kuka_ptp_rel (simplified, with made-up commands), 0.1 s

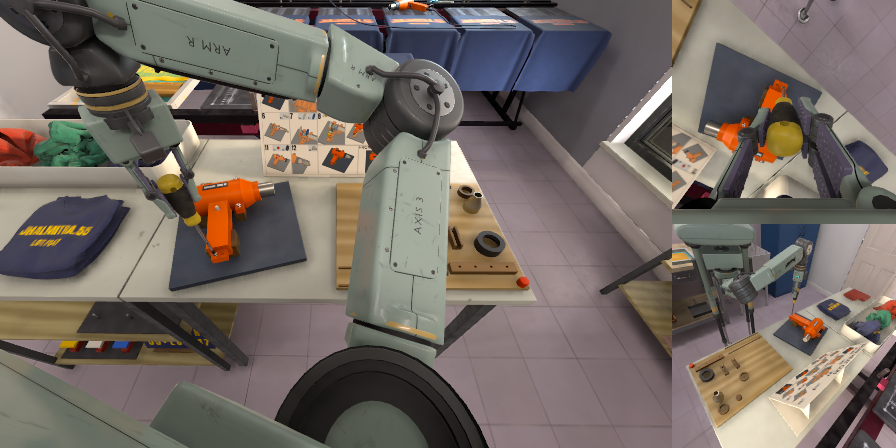R joints -3 111 -65 105 -62 106 -123, 427 366 243, -1 1 -100, -86 51 1, 31. Torso joints 611. Base. Head 20 50. Camera 228 26 536, 60 22 -77, 34 -94 0

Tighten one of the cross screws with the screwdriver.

PTP_REL {A1 0.75, A2 1.98, A3 -1.36, A4 0.03, A5 1.16, A6 -1.93, A7 11.00}
GRIP(21.5)
